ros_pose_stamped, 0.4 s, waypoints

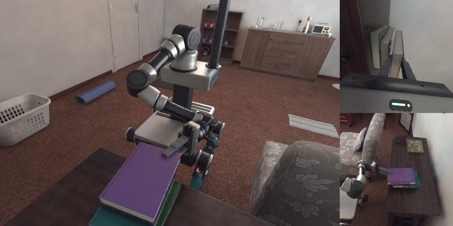R 560 158 795, 96 -27 -1, 1 0 100, 32. Camera 996 338 1267, -79 -32 -53, -41 91 6
pose: {position: {x: 0.5597, y: 0.1584, z: 0.7950}, orientation: {x: 0.565, y: 0.430, z: 0.427, w: 0.560}}
gripper: {position: 0.0319}

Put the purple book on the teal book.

pose: {position: {x: 0.5601, y: 0.1585, z: 0.7814}, orientation: {x: 0.555, y: 0.423, z: 0.434, w: 0.570}}
gripper: {position: 0.0218}
